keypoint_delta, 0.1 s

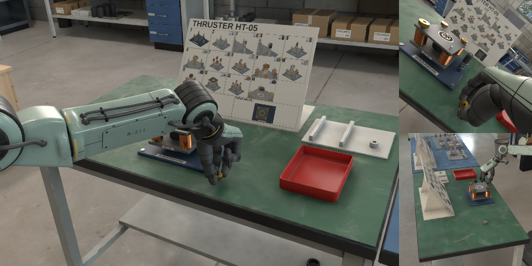R 12 532 792, 0 100 0, 45 0 89, 17, tips 19 38 149, 31 73 150, 8 75 150, -13 49 73. Base. Camera 565, -2 47 88, 100 5 0

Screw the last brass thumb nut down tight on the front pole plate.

R492472513512500512488500489t501507498i499496499m500497499r500501497 B500500500
